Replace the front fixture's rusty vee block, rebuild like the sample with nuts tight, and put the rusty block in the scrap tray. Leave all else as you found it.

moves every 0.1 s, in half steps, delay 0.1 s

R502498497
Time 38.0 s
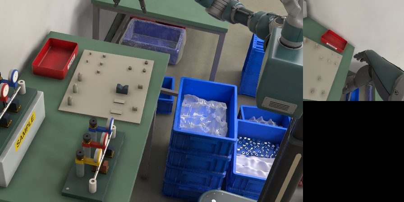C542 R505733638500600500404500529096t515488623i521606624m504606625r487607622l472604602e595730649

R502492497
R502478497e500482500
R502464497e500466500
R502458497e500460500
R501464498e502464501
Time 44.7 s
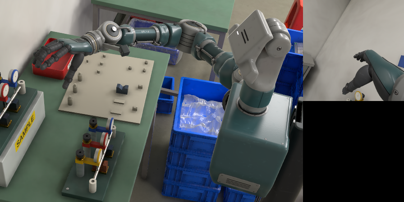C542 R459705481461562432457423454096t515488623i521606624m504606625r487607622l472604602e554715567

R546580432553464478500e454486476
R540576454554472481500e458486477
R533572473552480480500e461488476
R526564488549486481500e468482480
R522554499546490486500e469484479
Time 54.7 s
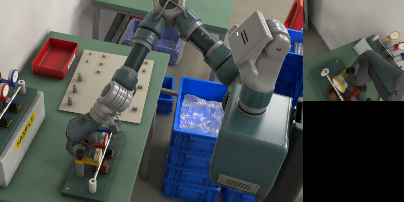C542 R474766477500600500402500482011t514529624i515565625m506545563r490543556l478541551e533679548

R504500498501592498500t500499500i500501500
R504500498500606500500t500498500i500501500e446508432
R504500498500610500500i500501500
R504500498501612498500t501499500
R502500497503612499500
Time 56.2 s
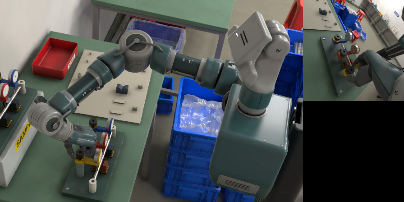C542 R474765476500600500596500529017t515525624i515570625m507544572r490541564l478540557e511697515

R501500498500610500500
R501500498500610500500m500500502
R500498500500610500500r500500501l501499501
R500498500500610500500m500499501
R503500499499610502500
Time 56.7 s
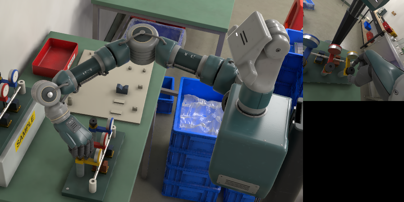C542 R474765476501600500573499432017t515524624i515570625m507544574r490541566l479539559e518700534

R501500498499610502500
R501498498499610502500
R501498498501608503500
R502498497501600503500
R502498497499592502500
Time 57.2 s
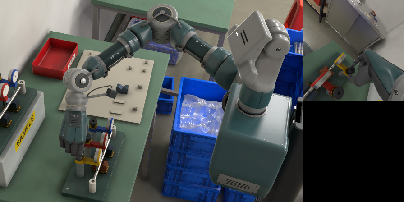C542 R474766477501600500482501402017t515524624i515570625m507543574r490541566l479539559e533691551

R502496497499568502500
R504496498499532502500
hold
hold
R502500497
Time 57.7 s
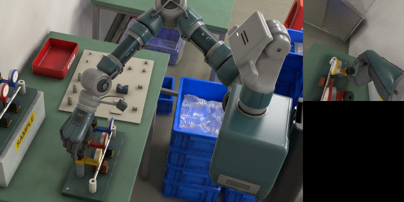C542 R474765477500600500452500412017t515524624i515570625m507543574r490541566l479539559e535680551

Rt500504500i500495500
R502502497503496499500
Ri500495500
R501502498500494500500t500498500i500495500
R501500498500490500500t500502500i500497499
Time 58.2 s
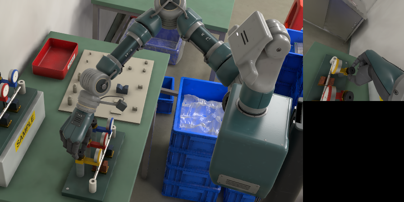C542 R474766477501600500455500411013t515526624i515565626m507543574r490541566l479539559e535682551

R501500498500486500500t501508499i501493498m500500498r500500498l500500499
R502502497500468500500t501512497i502488496m500500497r500500497l500500497
R504500498502436501500t501512497m500500497r500500497
R502502497501410498500t501513497i502487496m500500497r500500497l501501497
R502502497501398498500t500511497m500500497r500500497
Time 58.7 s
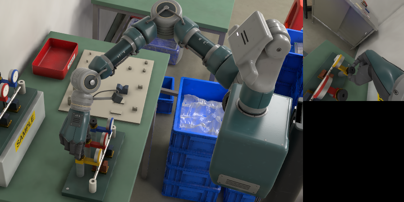C542 R474766477501600501499501400010t515528624i515564625m507543571r490540563l479540556e531694550

R505500496500392500500m500500497r500500497l501501498
R505500496500388500500t500512497m500500497r500500497l500500498
R505502496501388498500
R505502496503390499500m500500497r500501497l500500498
R505500496502390501500
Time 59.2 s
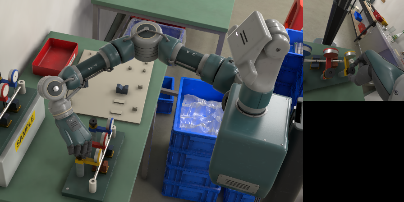C542 R474766476500600500585500447011t515527624i515563625m507544566r490541559l479540553e516701530

R504500498502388501500m500500497r500501498l500501498
R504500498503388499500e473484425
R504500498503388499500
R504500498502388501500i502489497m499501499r500501499e488460451
R504500498502390501500
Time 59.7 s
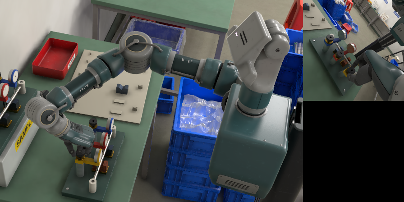C542 R474766477501600499589500546011t517527624i515563625m507544563r490542556l478541551e511696514

R504500498502388501500
R503500499502388501500e505460496
R503500499502388501500
R501500498501388503500
R501500498501388503500t497513496r499501500e518472539
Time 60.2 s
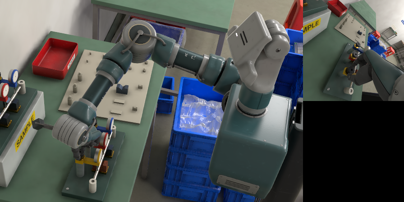C542 R474766477501600500507500600011t517528624i516564625m506545563r490542556l478541551e513685515

R501500498499388502500
R501500498500388500500
R501500498500388500500t498511497
R502500497499388502500
R502500497499388502500
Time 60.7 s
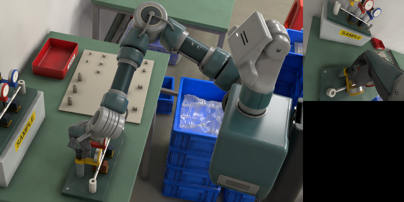C542 R474766477501600501418500557011t515529624i515564625m506545563r490543556l478541551e521679532

R502500497499388502500
R503500495497388501500e558490573
R503498495497400501500
R505498496499442502500
R505498496499480502500
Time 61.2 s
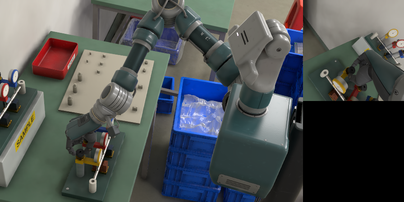C542 R474766477500600501403501475011t514529624i515564625m506545563r490543556l478541551e533676547

hold
hold
R504500498498510499500t501507499i501491498
R504500498500524500500t500502500i500498500
R504500498501558498500t500499500i500501500
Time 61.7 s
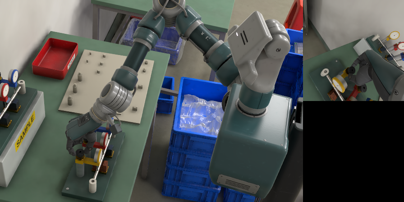C542 R474765477500600500402500482011t513528624i515565626m506545563r490543556l478541551e533677546

R504502498501592498500t500498500i500501500e454506449
R502502497500608500500i500501500
R502498497502612501500t500497500i500501500
R504500498503612499500i500501499
R504500498503610499500e455520424
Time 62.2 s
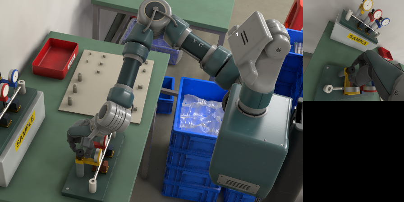C542 R474766477501600500428500570016t513525624i515568626m506545563r490543556l478541551e519681529

R502500497502610501500t501500500
R502498497500612500500m500499502r500499502l500499501
R502500497501612498500t501500500m500499506r500498503l500499503
R502500497501610498500m500499508r500499503
R502500497500608500500r500499506l501499505e484518460
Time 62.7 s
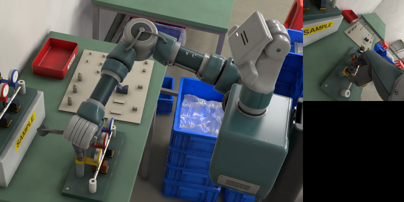C542 R475765477501600500524500597016t514525624i515569625m506543568r490541559l478540553e512690515

R501500498502610501500m500500505
R501498498502610501500m500500502r500499505l500500503e495522490
R501502498500610500500m500500502r500500502l500500502
R501500498499610502500m500501502r500500502
R501500498499610502500l501500501
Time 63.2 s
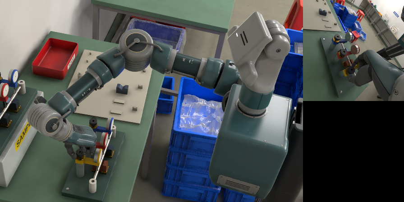C542 R474766476500600500596499529016t514525624i515569625m506543573r490541565l478539558e511695514

R501500498500610500500l501500501
R501498498500610500500
R503498499500610500500
R502500501501610503500t501500500
R500500500501610503500
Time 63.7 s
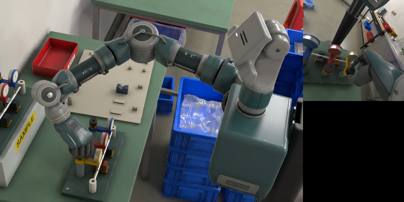C542 R474766476501600501573500432017t514525624i515569625m506544574r490541566l479539559e518697533

R501498498499610502500
R501498498499610502500
R501498498501608503500
R502498497500602504500
R501498494500594504500
